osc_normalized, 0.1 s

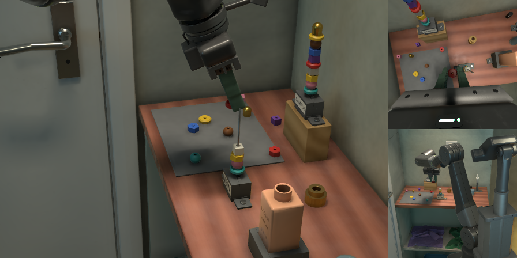R 670 81 1005, 32 -15 -93, -44 -90 0, 23. Camera 121 -592 1468, 49 70 -51, 82 -57 0

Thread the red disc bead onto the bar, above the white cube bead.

[-0.032, -0.069, 0.064, 0.001, 0.000, 0.071, 0.64]
